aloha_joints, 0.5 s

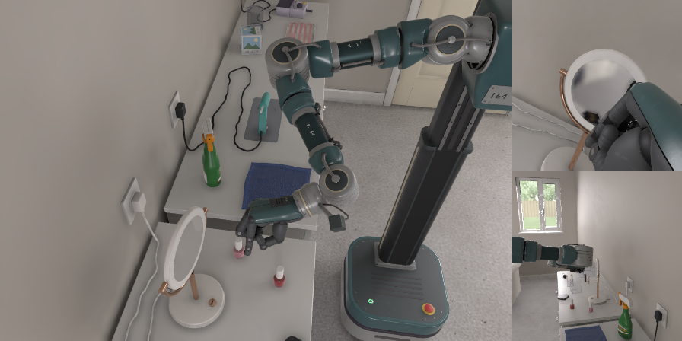R joints 30 79 -50 110 10 -90 126, 485 -534 232, 37 -37 -85, 7 -90 43, 0, tips 21 44 80, 17 47 124, 6 44 75, -10 40 66, -22 39 60. Torso joints 815. Camera 939 -454 932, -69 -10 -71, -15 99 0
[0.531, 1.387, -0.870, 1.915, 0.178, -1.571, 2.198, 0.00, 0.021, 0.044, 0.080, 0.017, 0.047, 0.124, 0.006, 0.044, 0.075, -0.010, 0.040, 0.066, -0.022, 0.039, 0.060, 0.815]

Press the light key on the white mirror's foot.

[0.545, 1.128, -0.916, 1.448, 0.116, -1.449, 2.024, 0.00, 0.022, 0.045, 0.081, 0.017, 0.048, 0.125, 0.006, 0.044, 0.075, -0.010, 0.040, 0.066, -0.022, 0.039, 0.060, 0.815]
